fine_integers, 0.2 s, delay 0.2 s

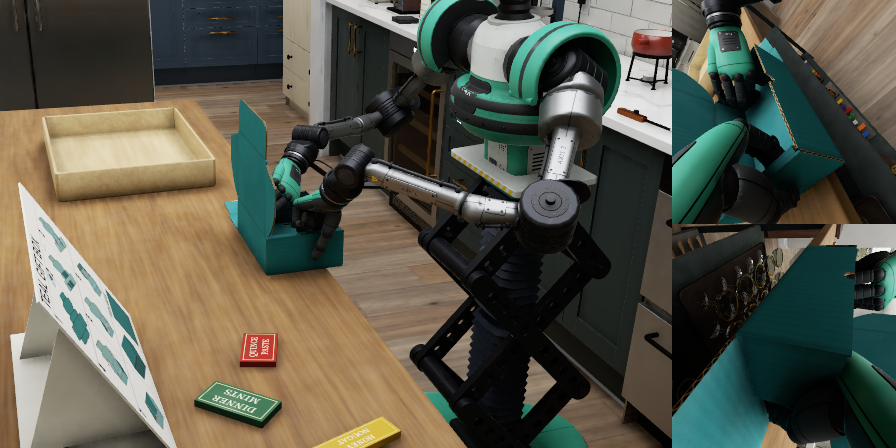R 513 -114 872, 77 -4 -64, 2 100 -3, 0, tips 16 40 124, 21 52 126, 3 51 124, -13 51 121, -29 49 109. L 463 99 888, 25 4 -97, -5 100 3, 7, tips 15 -35 124, 23 -57 124, 6 -58 124, -10 -43 53, -22 -42 50. Base. Camera 930 1478 1552, -32 -87 -39, -94 34 2
51265,-11416,87177,146,22662,-421,0,1621,3964,12393,2054,5164,12598,333,5143,12435,-1262,5098,12099,-2944,4943,10948,46335,9909,88760,-651,28847,520,728,1523,-3520,12357,2273,-5738,12382,566,-5759,12385,-1006,-4288,5258,-2213,-4208,5036,0,0,0

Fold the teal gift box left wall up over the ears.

51369,-11441,86447,199,22632,-376,0,2138,7233,10703,1857,3163,11598,464,4434,12027,-1185,4853,11995,-2775,4729,10861,46233,10408,86086,-715,29260,571,588,1527,-3828,12294,2282,-5944,12478,565,-5881,12409,-998,-4131,5893,-2083,-4011,5373,-3,5,2
